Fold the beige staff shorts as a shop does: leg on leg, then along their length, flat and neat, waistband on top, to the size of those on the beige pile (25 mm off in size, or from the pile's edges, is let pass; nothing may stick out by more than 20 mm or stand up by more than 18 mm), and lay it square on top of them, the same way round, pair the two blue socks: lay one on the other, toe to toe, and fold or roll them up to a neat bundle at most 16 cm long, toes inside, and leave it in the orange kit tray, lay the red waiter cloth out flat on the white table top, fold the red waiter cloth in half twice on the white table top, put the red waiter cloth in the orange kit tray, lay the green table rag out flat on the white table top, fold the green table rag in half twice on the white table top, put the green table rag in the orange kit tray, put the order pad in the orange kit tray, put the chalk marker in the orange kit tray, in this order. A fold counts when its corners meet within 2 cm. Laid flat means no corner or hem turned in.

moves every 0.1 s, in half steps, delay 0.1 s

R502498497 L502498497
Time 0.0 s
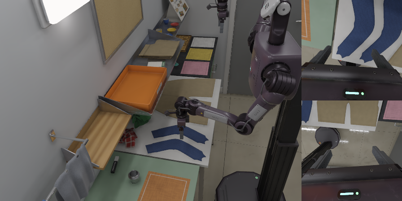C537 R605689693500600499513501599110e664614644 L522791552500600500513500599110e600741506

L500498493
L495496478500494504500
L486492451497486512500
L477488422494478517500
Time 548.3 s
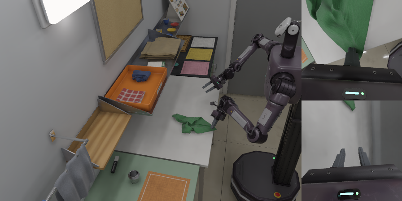C537 R579805679416554490445418517035e691734730 L579831598452582468568558546000e630786529

Le513510513
Le515510514
Le512510515
L504500498
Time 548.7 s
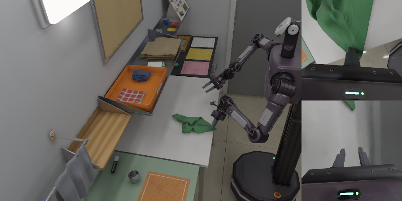C537 R579805679416554490445418517035e691734730 L579831598452582468568557546000e632788531

L508500495
L508500495
L505500496
L502496497
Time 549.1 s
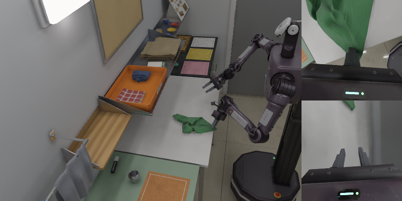C537 R579805679416554490445418517035e691734730 L580831598452582468568558546000e633789531

L502490497
L501482498
L503476499
L504480498503500499500
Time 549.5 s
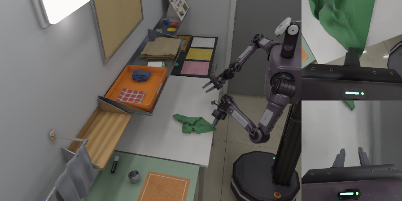C537 R579805679416554490445418517035e691734730 L580829598452582468568557546000e634789531

L503488499506502501500
L501492498512506503500
L501492498517510503500
L501490498520514505500
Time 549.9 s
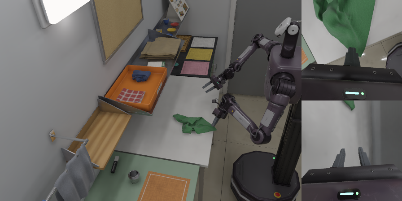C537 R579805679416554490445418517035e691734730 L580826598451583475569555547000e635789529

L503490499523518505500
L503488499523520505500
L504490500520520505500
L504490500519522507500
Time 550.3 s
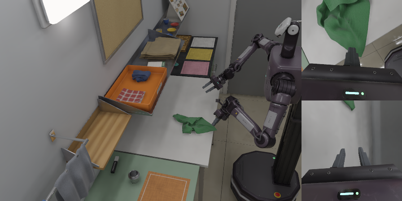C537 R579805679416554490445418517035e691734730 L581824598445584496573550546000e637785518

L503492499517522506500
L503494499513522506500
L507496500513524506510
L509498496510526506507e447408448
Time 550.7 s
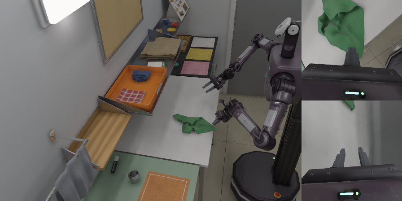C537 R579805679416554490445418517035e691734730 L581822599442580515578549539000e630774505

L513500494506528509509
L516498493505530510500
L520498491503530511500
L521498492502532513500
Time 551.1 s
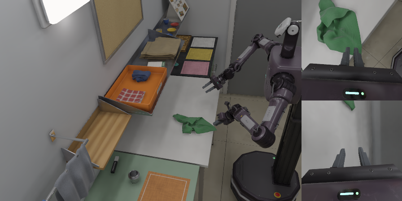C537 R579805679416554490445418517035e691734730 L584822598442576531582552524009e622756495

L520498491499532516514
L519496493498532518500
L520498494499532521505
L519500495499530521500
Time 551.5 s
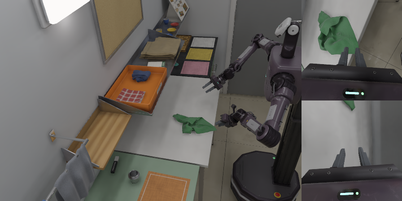C537 R579805679416554490445418517035e691734730 L588822596443569545578562504023e625749489

L518500494499528521504
L515500495500524523500
L509500496501522524504
L508504498503518525500
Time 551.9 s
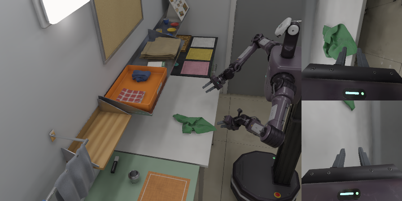C537 R579805679416554490445418517035e691734730 L591822595443560556566574489031e628747487

L507506497503512525504
L508508498503508525500
L508510498505504526505
L507514497505498526500
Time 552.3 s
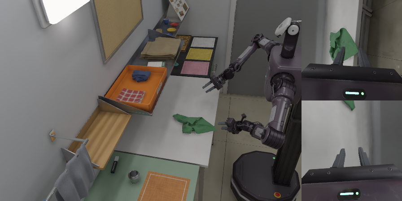C537 R579805679416554490445418517035e691734730 L593824595438546563549586485040e630750487

L504516498505492526504
L504518498505484526500
L504518498503478525503
L504518498500476523500
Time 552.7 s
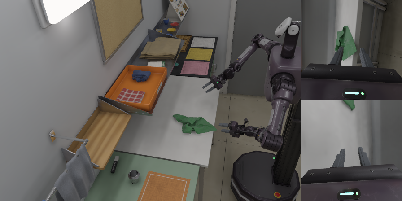C537 R579805679416554490445418517035e691734730 L593828594425531559532594492047e632762493

L503516499499474521500
L503512499498476515500e541558544
L504508498496484510500e538538526
L502504497497492505500e522520514
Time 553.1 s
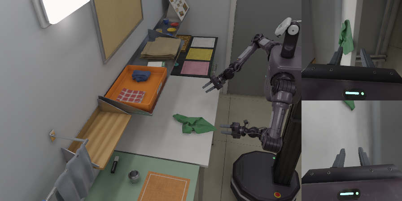C537 R579805679416554490445418517035e691734730 L594831594413520544520598495047e639777503

L501502498499496502500
hold
hold
hold
hold
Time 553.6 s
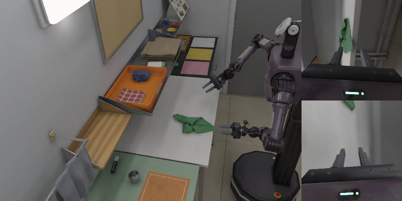C537 R579805679416554490445418517035e691734730 L594831594411519542518598494047e642780505

hold
L498500499
hold
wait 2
L493500503
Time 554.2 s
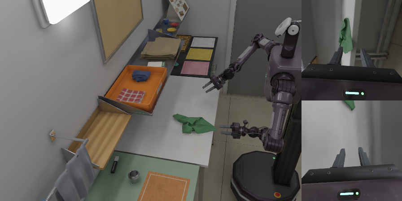C537 R579805679416554490445418517035e691734730 L593831594411519542519598494047e642780505

L482502506500500500495e502502504
L474504508e508504503
L471506508500500500491e510504504
L471504508e502504504
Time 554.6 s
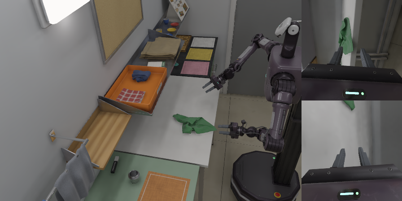C537 R579805679416554490445418517035e691734730 L590832595411519542518598494047e643780505

L475502506500500500489
L482500503
L490498501
L497498501
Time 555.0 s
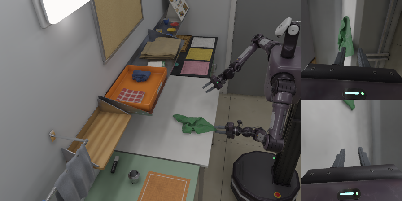C537 R579805679416554490445418517035e691734730 L584833597411519542518598494032e643781506

hold
L503500499502500501490
L501500498
hold
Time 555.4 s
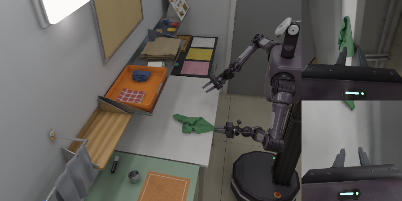C537 R579805679416554490445418517035e691734730 L583833597411519542518598494022e643781506

L501498498
L501498498500500500492
hold
hold
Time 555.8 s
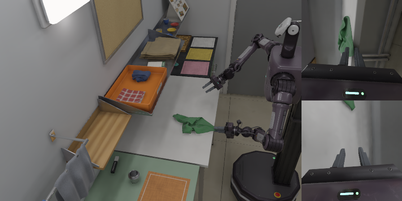C537 R579805679416554490445418517035e691734730 L583833597411519542518598495014e643781506

L503500499500500500486
hold
L503500499
hold
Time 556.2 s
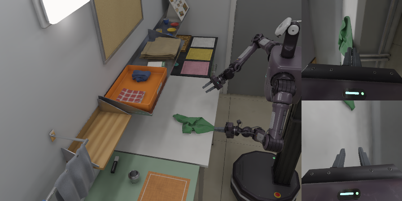C537 R579805679416554490445418517035e691734730 L583833597411518542518598495002e643781506

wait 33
L501496498
L500492500
L497482501500502500500
L496472500500504500500
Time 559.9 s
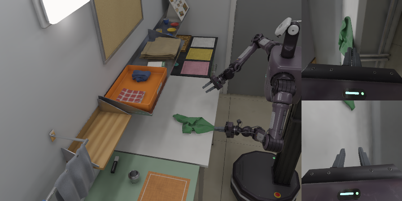C537 R579805679416554490445418517035e691734730 L583832598411519542518598494002e642780506

L493460500500504500500
L491452504500504500500
L487448506499504502500
L487446506499504502500
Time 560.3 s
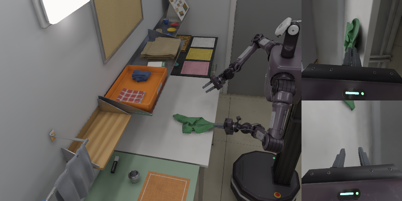C537 R579805679416554490445418517035e691734730 L581823598413519544518598493002e640777502

L486446508502506501500
L482446510502506501500
L481448512499504502500e476480492
L478450512499504502500
